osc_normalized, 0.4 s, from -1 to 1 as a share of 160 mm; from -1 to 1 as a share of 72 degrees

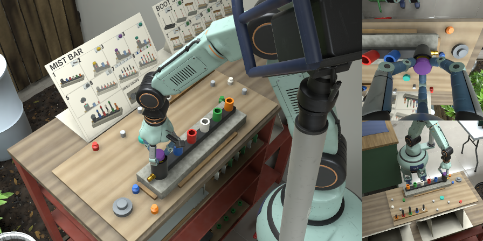R 372 177 149, 0 -1 -100, 50 87 -1, 34, tips 0 -25 146, 21 12 146, -22 12 146. Base. Camera -176 682 1082, 46 -51 -73, -74 -67 0

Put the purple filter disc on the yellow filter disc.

[0.001, 0.000, -0.015, 0.000, 0.000, 0.000, 0.73, 0.000, 0.000, 0.000, 0.000, 0.000, 0.000, 0.000, 0.000, 0.000, 0.000, 0.000, 0.000]
